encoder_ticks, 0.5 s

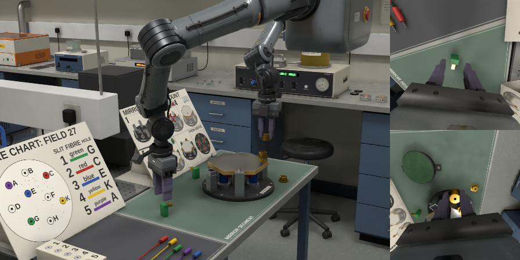R joints 74 34 -120 124 -63 -32 77, 258 -154 152, 0 0 -100, -99 -14 0, 25. L joints 68 52 -116 94 -47 -16 11, 383 330 75, 0 0 -100, 89 -46 0, 44. Torso joints 686. Base. Camera -481 1535 695, 51 -82 -27, -85 -52 -2
2892,2432,681,3454,1333,1685,2929,25,2824,2644,731,3122,1508,1867,2178,44,686,0,0,2048

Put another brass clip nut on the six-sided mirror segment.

2962,2313,654,3385,1357,1774,2361,0,2824,2643,731,3122,1508,1867,2178,44,687,0,0,2048
